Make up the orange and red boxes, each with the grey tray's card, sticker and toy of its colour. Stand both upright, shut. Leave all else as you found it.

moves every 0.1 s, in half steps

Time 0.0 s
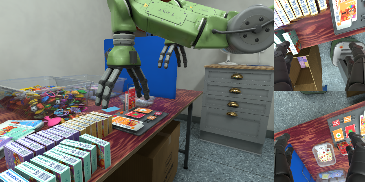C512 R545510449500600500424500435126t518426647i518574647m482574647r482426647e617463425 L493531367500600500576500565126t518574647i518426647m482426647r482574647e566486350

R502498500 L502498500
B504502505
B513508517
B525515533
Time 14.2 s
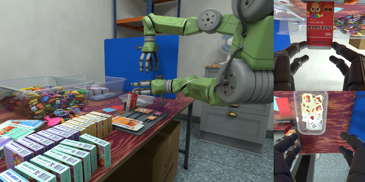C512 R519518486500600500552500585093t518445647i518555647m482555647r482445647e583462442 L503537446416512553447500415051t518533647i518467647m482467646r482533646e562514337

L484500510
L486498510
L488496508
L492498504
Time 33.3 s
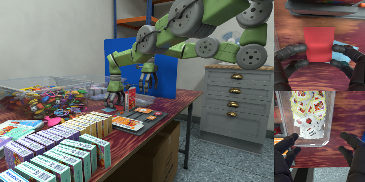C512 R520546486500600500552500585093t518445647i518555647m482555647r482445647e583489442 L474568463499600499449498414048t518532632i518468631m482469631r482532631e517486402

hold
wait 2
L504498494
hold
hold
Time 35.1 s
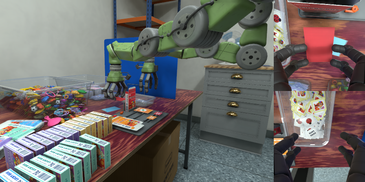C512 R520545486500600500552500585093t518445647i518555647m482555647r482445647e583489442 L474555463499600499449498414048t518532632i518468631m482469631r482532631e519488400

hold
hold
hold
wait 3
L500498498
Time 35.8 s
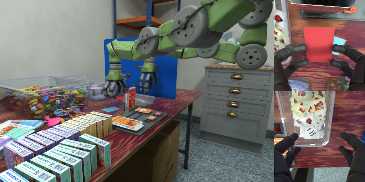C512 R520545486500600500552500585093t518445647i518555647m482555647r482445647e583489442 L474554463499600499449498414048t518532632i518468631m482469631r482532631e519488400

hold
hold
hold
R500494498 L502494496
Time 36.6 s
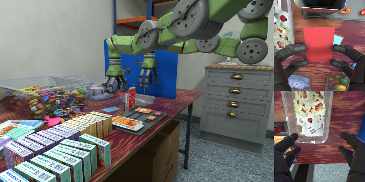C512 R520538486500600500552500585093t518445647i518555647m482555647r482445647e583484442 L474547463499600499449498414048t518532632i518468631m482469631r482532631e519482400

R500444496e496454502 L502442496e498448500
R500450498e496454502 L502448496e498450500
R500454498e496454502 L500454496e498450502
R502452498e496456502 L502452498e498450502
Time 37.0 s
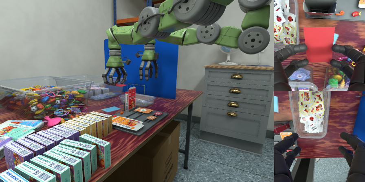C512 R519527486500600500552500585093t518445647i518555647m482555647r482445647e583474442 L474536463499600499449498414048t518532632i518468631m482469631r482532631e519472400

R502454498e498456502 L502454498e498452502
R502456498e496456502 L502456496e498454500
R500460498e496456502 L502460496e498454500
R500470498e498462502 L502470496e498460500
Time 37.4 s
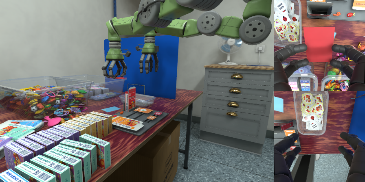C512 R519519486500600500552500585093t518445647i518555647m482555647r482445647e583464442 L474527463499600499449498414048t518532632i518468631m482469631r482532631e519463400

Le498478500
hold
hold
hold
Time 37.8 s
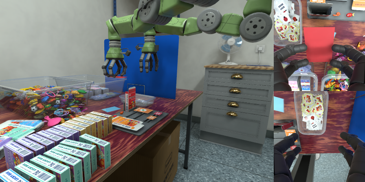C512 R519518486500600500552500585093t518445647i518555647m482555647r482445647e583462442 L474527463499600499449498414048t518532632i518468631m482469631r482532631e519460400

R502496496
L502496496502500502500
L508492492506500508500
L514488488512502516500
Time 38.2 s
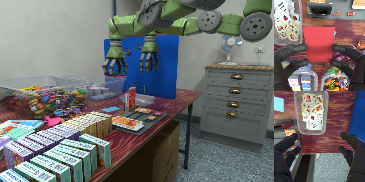C512 R520518486500600500552500585093t518445647i518555647m482555647r482445647e583462442 L475526463495600501449499414048t518532632i518468631m482469631r482532631e520464399

L522480485519502528500
L530474483523502537500
L537472479529502545500
L539472477533502553500
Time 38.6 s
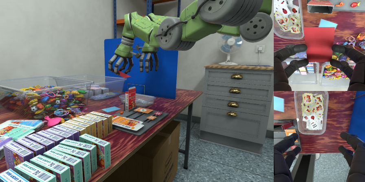C512 R520518486500600500552500585093t518445647i518555647m482555647r482445647e583462442 L480521460468592520448500415048t518532632i518468631m482469631r482532631e534483385

L539478475535502557500
L537486477535502559500
L532496481534500561500
L528504483534500563500
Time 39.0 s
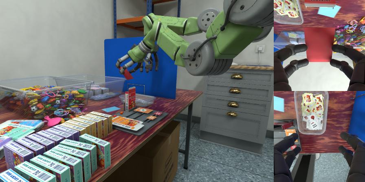C512 R520518486500600500552500585093t518445647i518555647m482555647r482445647e583462442 L486518456434564540448499415048t518532632i518468631m482469631r482532632e551501365

L526510483534500563500
L526512483532500561500
L526516485529502553500
L522520491525502543500
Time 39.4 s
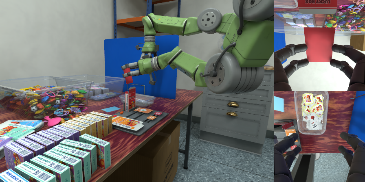C512 R520518486500600500552500585093t518445647i518555647m482555647r482445647e583462442 L491520453417524549448497414048t518532632i518468631m482469631r482532632e560510348

L516524494517502528500
L508528498508502516500
L504524500
L502518498
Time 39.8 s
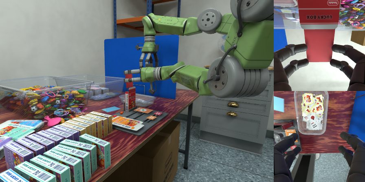C512 R520518486500600500552500585093t518445647i518555647m482555647r482445647e583462442 L492525453415513551448496415048t518532632i518468631m482469631r482532632e561512346

L502510498
hold
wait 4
L500500498
hold
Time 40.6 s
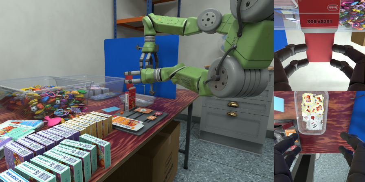C512 R520518486500600500552500585093t518445647i518555647m482555647r482445647e583462442 L492526453415513551448496415048t518532632i518468631m482469631r482532632e561512346

hold
hold
L500502498502500500500
L502508498502500498500
L502516498
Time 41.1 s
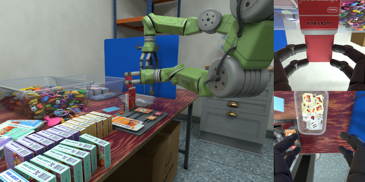C512 R520518486500600500552500585093t518445647i518555647m482555647r482445647e583462442 L492527453415513551448497415048t518532632i518468631m482469631r482532632e561512346

L502522498
L500526498
L500526498
L502522498
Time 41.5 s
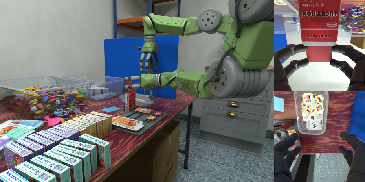C512 R520518486500600500552500585093t518445647i518555647m482555647r482445647e583462442 L492532453415513551448497414048t518532632i518468631m482469631r482532632e561513346

L502516498
hold
hold
hold
L502500498i500505500m500505500r500494499
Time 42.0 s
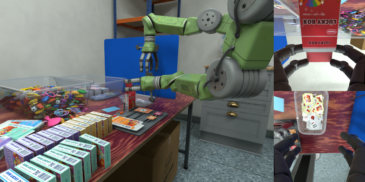C512 R520518486500600500552500585093t518445647i518555647m482555647r482445647e583462442 L492534453415513551448497415048t518532632i518468631m482469631r482532632e560513346

Lt500501507i500500506m500499506r500500505
Lt500507511i500493511m500492511r500506510
L500498498t500510510i500490511m500489511r500510511
Lt500511506m500491508r500510509
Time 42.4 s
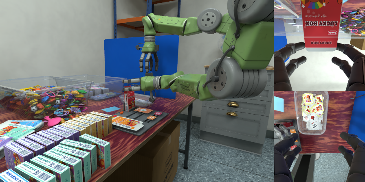C512 R520518486500600500552500585093t518445647i518555647m482555647r482445647e583462442 L492535453415513551448497415064t518540643i518460642m482460642r482540642e560513346

Lt500504502m500496503r500505504
Lt500503502r500501501
Lt500499500
hold
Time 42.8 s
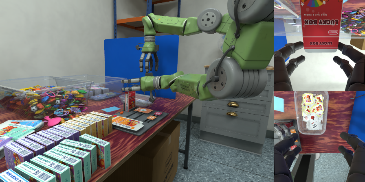C512 R520518486500600500552500585093t518445647i518555647m482555647r482445647e583462442 L492535453415513551448497415069t518543645i518458644m482458644r482542644e560513346

hold
hold
hold
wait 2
L502494498
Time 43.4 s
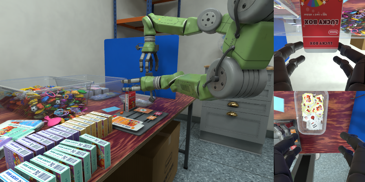C512 R520518486500600500552500585093t518445647i518555647m482555647r482445647e583462442 L492534453415513551448497415068t518542644i518458644m482458644r482542644e560513346

L502486498
L504474496
L512462490
L520462487
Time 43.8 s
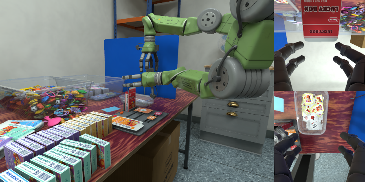C512 R520518486500600500552500585093t518445647i518555647m482555647r482445647e583462442 L494529452415514551448498415068t518542644i518458644m482458644r482542644e561513345

L522470485
L518482486
L510490492502500500500
hold
